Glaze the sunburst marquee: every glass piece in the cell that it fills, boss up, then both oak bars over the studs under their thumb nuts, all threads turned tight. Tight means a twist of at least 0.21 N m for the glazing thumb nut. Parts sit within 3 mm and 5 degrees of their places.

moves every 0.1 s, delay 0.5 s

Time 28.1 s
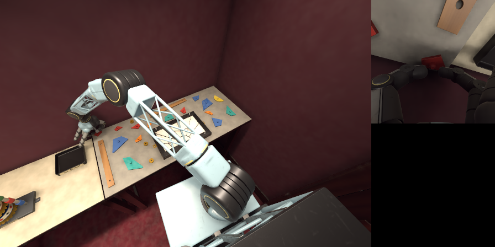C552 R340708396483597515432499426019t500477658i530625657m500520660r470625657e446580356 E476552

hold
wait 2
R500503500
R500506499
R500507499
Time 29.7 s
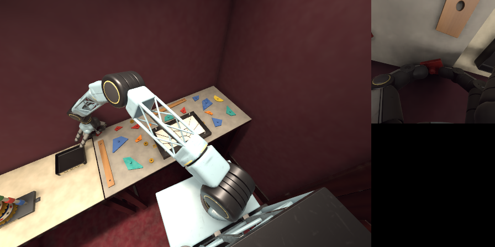C552 R340712395483598514432499426018t500478658i530625657m500520660r470625657e446582356 E476552

Rt500499500m500499500
Rt500505498i500498502m500493496r500498502
Rt500511495i500495505m500486491r500495505
Rt500514492i500491508m500480486r500491508
Rt500511494i500491507m500483489r500491507
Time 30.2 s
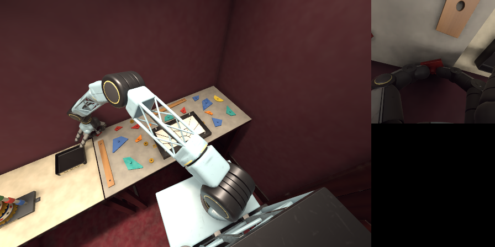C552 R340712395483598514432499426010t500481658i530625657m500515660r470625657e446582356 E476552

Rt500509496i500492506m500486493r500492506
Rt500506498i500492506m500491496r500492506
Ri500492505r500492505
Ri500492505m500490495r500492505
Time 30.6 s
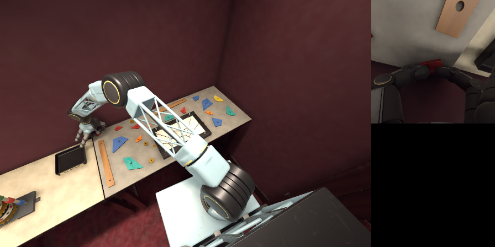C552 R340712395483598514432499426007t500482657i530622660m500513659r470622660e446582356 E476552

hold
Ri500513491r500513491
Ri500513491r500513491
Ri500513491r500513491
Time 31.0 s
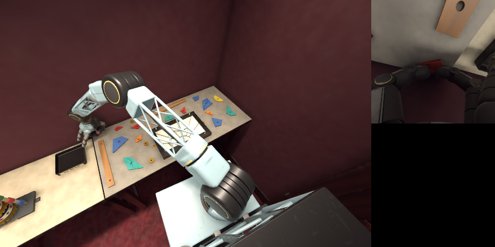C552 R340712395483598514432499426007t500483657i530612667m500513659r470612667e446582356 E476552

Ri500508494r500508494
Ri500507494r500507494
hold
Ri500505496r500505496
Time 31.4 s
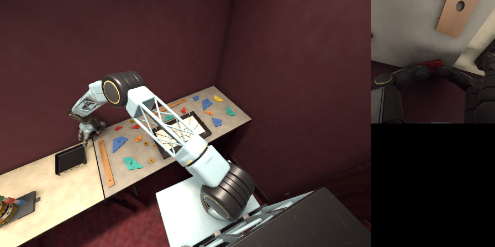C552 R340712395483598514432499426007t500483657i530612667m500513659r470612667e446582356 E476552

hold
hold
hold
R508493500500504500500
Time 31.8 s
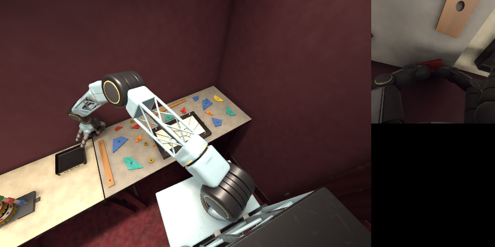C552 R340712395483598514432499426007t500483657i530623659m500513659r470623659e446582356 E476552

R519485499500510500500
R534480498500518500500
R547481498500525500500
R554484497500529500500
R557486497500531500500
R558488497500532499500
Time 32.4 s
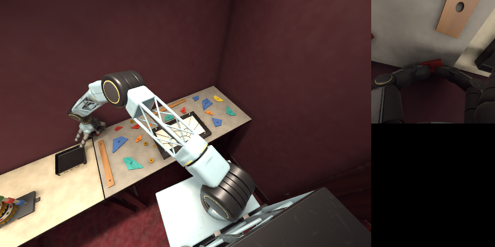C552 R343710395484597515429499429007t500483657i530625657m500513660r470625657e448577355 E476552

R558490497499532499500
R558491498499532499500
R558492498499531499500
R557493497500531499500
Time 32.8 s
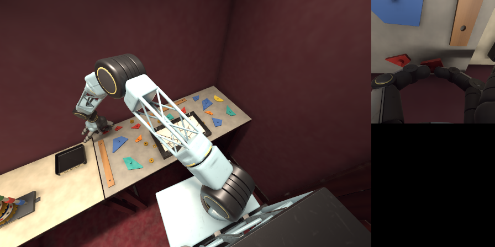C552 R363703394489597520408498461006t500483658i530625657m500512659r470625657e453558346 E476552

R558494497500532498500
R558494498499532498500
R558495498499532499500
R558496498500532499500
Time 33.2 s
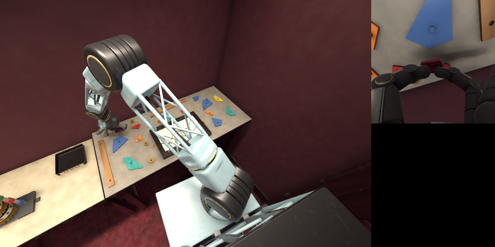C552 R388698393499598522400497508006t500483658i530625657m500512659r470625657e459545337 E476552

R558496498500532499500
R558497498499531499500
R559497498499531499500
R559498498499532499500
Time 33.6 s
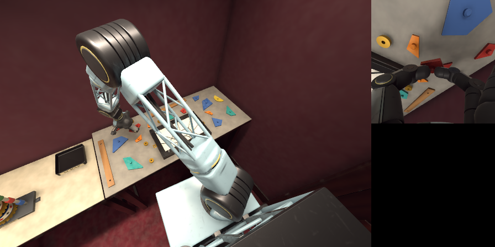C552 R414696393510598519416498553006t500483658i530625657m500512659r470625657e464537332 E476552

R558499498500532499500
R558500499500531499500
R558500499500531500500
R559500499499531500500
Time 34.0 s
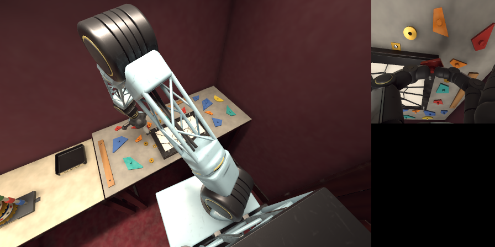C552 R440694392517598512450498587006t500483658i530625657m500512659r470625657e470532330 E476552

R559502498499532499500
R558504498500532499500
R558505498500531500500
R557508499500530500500
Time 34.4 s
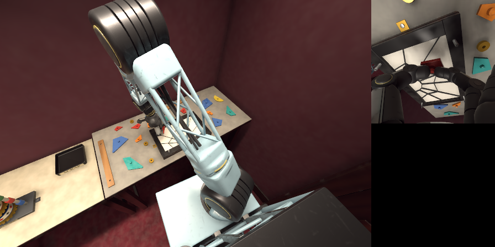C552 R465694391521598503496498600006t500483658i530625657m500512659r470625657e477528332 E476552

R553512499500528500500
R539515499500520499500
R525516499500512499500
R511510500500506499500
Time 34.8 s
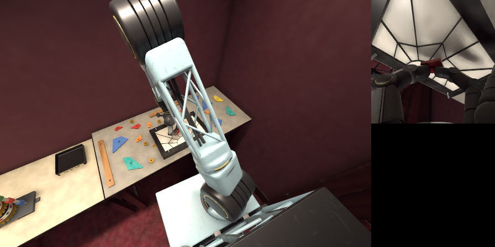C552 R491695390520598492544498590006t500483658i530625657m500512659r470625657e486527339 E476552

hold
hold
R499499500500499500500
R500500500
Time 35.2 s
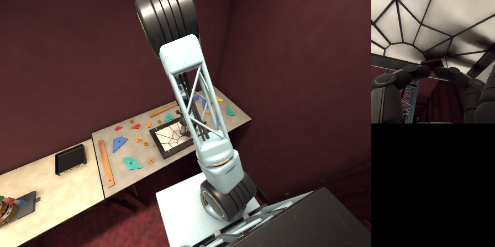C552 R511701389516598485573499568006t500483658i530625657m500512659r470625657e492530348 E476552

R500502500500501502500
R500503500500502503500
R501504500500502503500
R500504500
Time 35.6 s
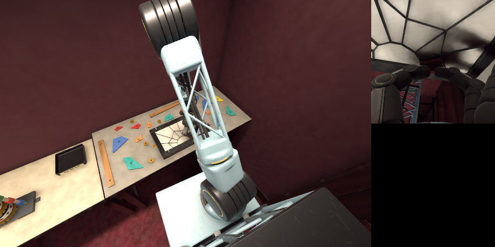C552 R513702389516598485575498566006t500483658i530625657m500512659r470625657e492531349 E476552

R500504500
R500503500
hold
hold
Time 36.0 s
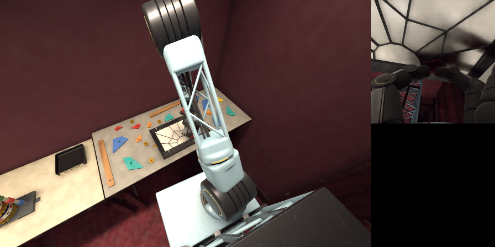C552 R513703389513598484576500565006t500483658i530625657m500512659r470625657e494531351 E476552

R500501500t500503499m500495498
Rt500499500i500501500m500499500r500501500
Ri500501500m500501500r500501500
hold
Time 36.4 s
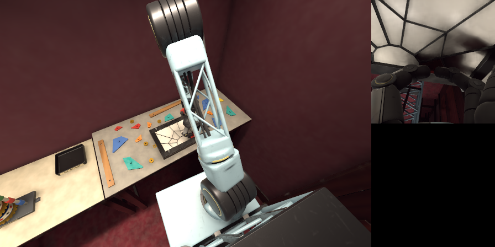C552 R513705389512598484577501564006t500483658i530625657m500512659r470625657e495532352 E476552

Rt500498500m500502500
Rt500498500m500502500r500499501
Rt500494500i500502498m500506500
Rt500496500i500499501
Rt500498500i500502498
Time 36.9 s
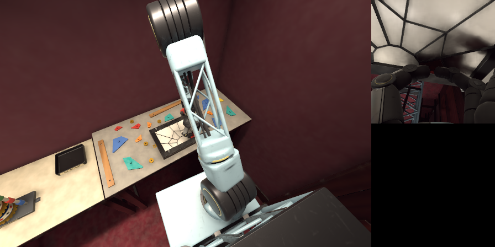C552 R513705389512598484577501564007t500482658i530625657m500513659r470626656e495532352 E476552

Ri500503497m500503500
R504496502500500501500
R510488506501501501500
R521483514502501502500i500504496
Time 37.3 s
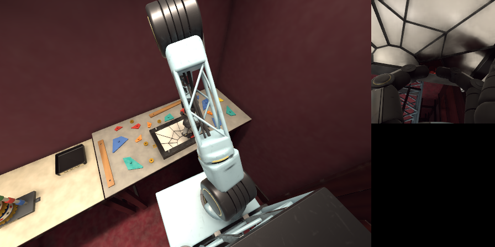C552 R513705389512598485577500564016t500478658i530623658m500517659r470625657e494532352 E476552

R535483523503502502500
R546487531504503503500i500504497
R551492534505503503500
R551497534506503502500i500502498
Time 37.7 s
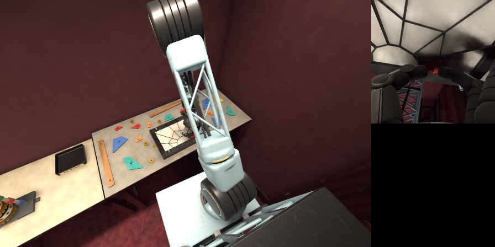C552 R515703390511598486577500564019t500478658i530623659m500520660r470625657e497530351 E476552

R551501534506503502500
R550506533506503502500i500499501
R549511533506503502500
R540515527505502502500
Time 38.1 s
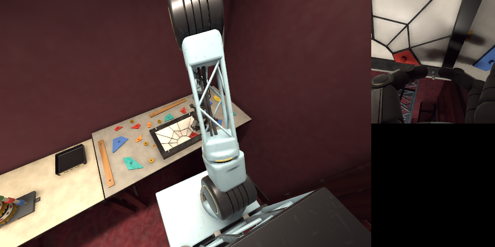C552 R533697403507599491579500561019t500478658i530625657m500520660r470625657e511528354 E476552

R526518517503502501500
R513515508502501500500
R503507504
hold
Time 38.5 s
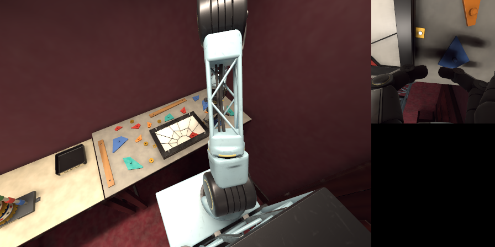C552 R554699418503600499582498557019t500478658i530625657m500520660r470625657e527532363 E476552

R500500499
R500500499
hold
R500501500
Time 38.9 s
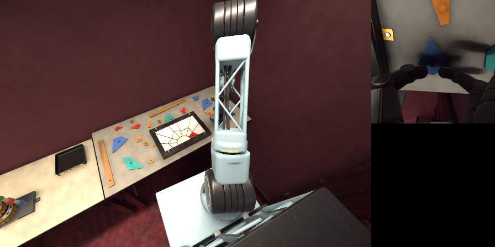C552 R562705423502600502583497556019t500478658i530625657m500520660r470625657e534537368 E476552

R500507500
R501513499
R501514499
R500512500
R499508500
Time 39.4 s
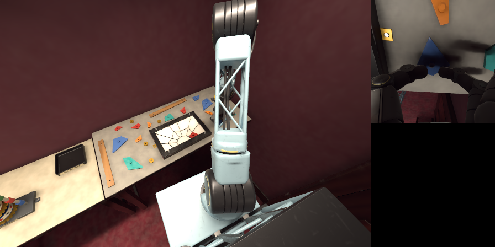C552 R562705423502600502583497556019t500478658i530625657m500520660r470625657e534537368 E476552

R500505500
hold
hold
hold
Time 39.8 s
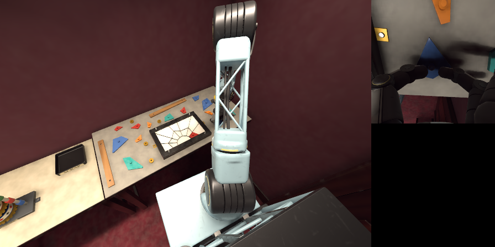C552 R562710423502600502583497556019t500478658i530625657m500520660r470625657e536540372 E476552

Rt500503501m500497501
Rt500504500m500496500
Rt500504500m500496500
Rt500499500m500495500
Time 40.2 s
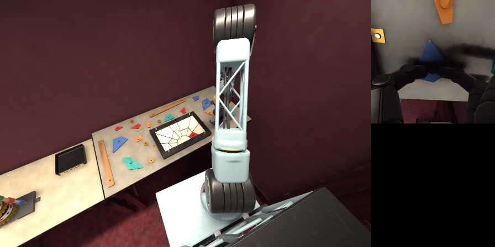C552 R562712423502600502583497556019t500478657i530625657m500520660r470625657e536541372 E476552

Rm500495500
Rm500495500
Rt500502499m500497498
Rt500508497i500494505m500490494r500496503
Rt500513493i500493506m500482488r500493506
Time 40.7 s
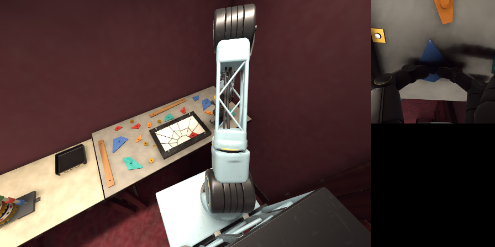C552 R562712423502600502583497556012t500481657i530625657m500516660r470625657e536541372 E476552

Rt500514493i500493506m500480487r500492507
R499495499500501500500t500514493i500492506m500479487r500492506
R496486498500502500500i500492506r500492506
R488476493500507500500i500492506r500492506
R477469486500513500500i500492505m500478487r500492505
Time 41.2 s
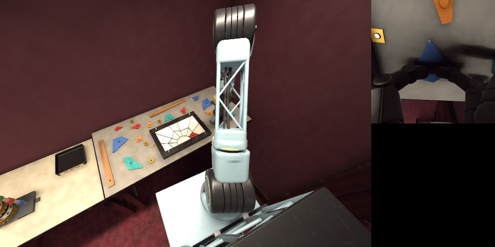C552 R562712423502600502583497556008t500482657i530621660m500513659r470621660e536541372 E476552

R468470481500518500500i500492505r500492505
R462475478500521500500i500492505m500478486r500495503e474477470
R459482476500522500500i500492505r500494503e478481471
R459488475500523500500e476486475
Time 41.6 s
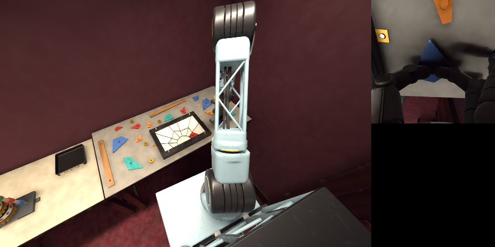C552 R560707421502600502586497552007t500483657i530612667m500513659r470612667e533537368 E476552

R458495475499523500500e476491481
R459506476499523500500i500499500r500495502e474498490
R465515480500520500500r500495502
R478520487500512500500
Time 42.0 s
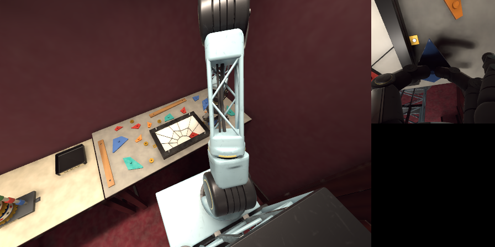C552 R544696412503600502597497524007t500483657i530603673m500513660r470605672e521527355 E476552

R491518494499505500500i500498501r500496502
R499510498
R499503500
hold
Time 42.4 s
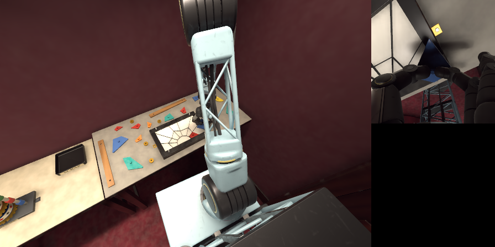C552 R527697402503600501599497490007t500483657i530599675m500513660r470598675e510525350 E476552

hold
R501502500501501501500
R500504499501502501500
R500505499
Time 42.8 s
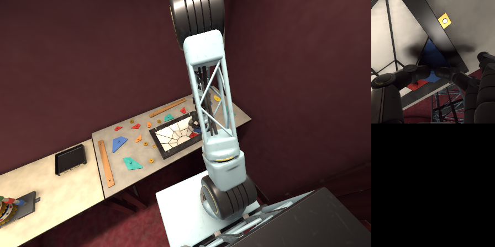C552 R525703400504600500599496485007t500483657i530597676m500513660r470595676e507528354 E476552

R500505500
R500505500
R500504500
hold
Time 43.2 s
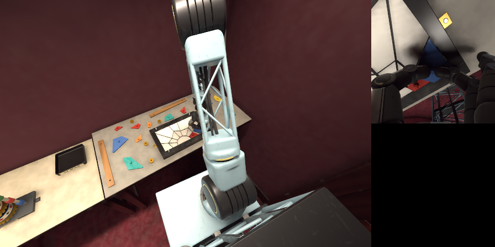C552 R525704400503600501599497484007t500483657i530597676m500513660r470594677e509529355 E476552

R500500500501501500500
hold
R500501500500500500500
Rt500510494i500499500m500483490
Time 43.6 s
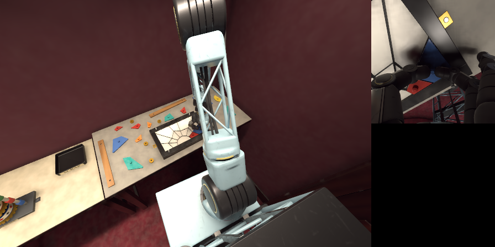C552 R525706400503600501599497484007t500483657i530597676m500513660r470594677e509530356 E476552

Rt500503498m500494497
Rt500499500i500501500m500499500
Ri500501500m500501500
Rt500499500
Rt500499500m500501500
Rt500497500m500503500
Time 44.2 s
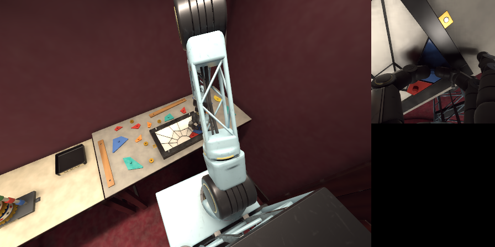C552 R525706400503600501599498483010t500481657i530597676m500515660r470594677e509530356 E476552

Rt500494500i500509495m500506500r500510495
Rt500494501i500515491m500507500r500519490
Rt500495501i500520487m500506500r500524486
R500499501t500496501i500518487m500504500r500516489
R502493506500501500500i500513490m500501500r500509493
R504486514500503500500t500499501i500508493m500498500r500505496
R507483529500506500500t500503500r500505496
R511485543500509500500i500502498r500505496
